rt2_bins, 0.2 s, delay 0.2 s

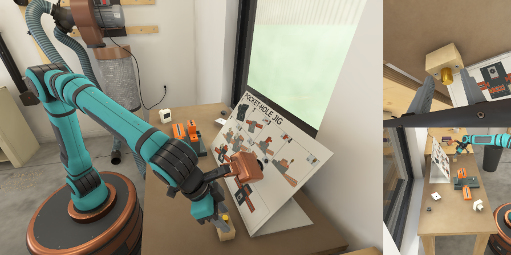R 754 -419 58, 53 -5 -85, 9 100 0, 44. Camera 684 -712 512, -2 86 -50, 100 0 -4

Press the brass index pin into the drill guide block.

0 128 128 128 128 128 128 153
